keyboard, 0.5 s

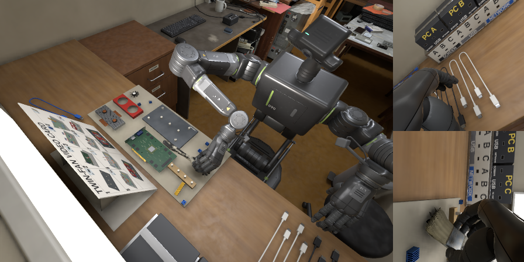R 69 679 338, -70 71 0, -2 -2 -100, 33, tips 15 22 124, 21 70 125, 4 70 125, -12 67 121, -28 68 109. L 438 574 158, 0 100 0, 66 0 75, 96, tips 15 12 123, 21 -106 124, 4 -106 125, -13 -107 122, -28 -104 102. Base. Camera 1531, 7 81 58, 100 -9 0

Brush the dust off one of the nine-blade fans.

R> a2 r1 s9 x15 thumb -1 -2 1 L> w1
